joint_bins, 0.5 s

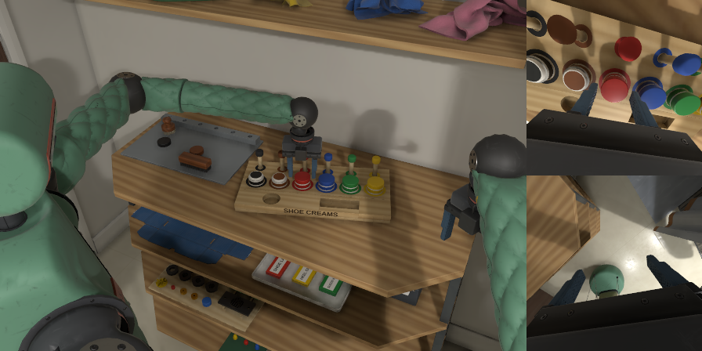R joints 70 48 -52 107 -97 115 -127, 752 -289 1080, 0 0 -100, 0 -100 0, 110. L joints 80 52 -87 99 82 -86 94, 805 315 873, 0 1 -100, 73 -68 0, 58. Torso joints 640. Camera 101 -636 1773, 41 68 -61, 84 -54 -5

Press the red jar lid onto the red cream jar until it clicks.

128 128 128 128 128 128 128 255 128 128 128 128 128 127 128 46 128
